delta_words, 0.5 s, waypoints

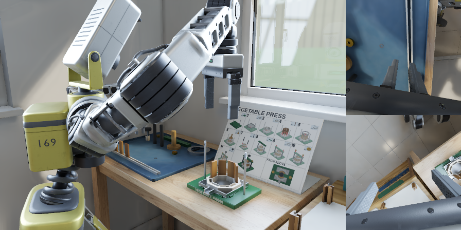R 105 131 639, 0 100 0, -29 0 96, 110. L -162 373 1305, 0 100 0, -91 0 -41, 22. Base. Camera 535, 0 22 98, 100 2 0

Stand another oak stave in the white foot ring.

R right 0 L left 72 down 31 away 50 ccw 15 B500500500
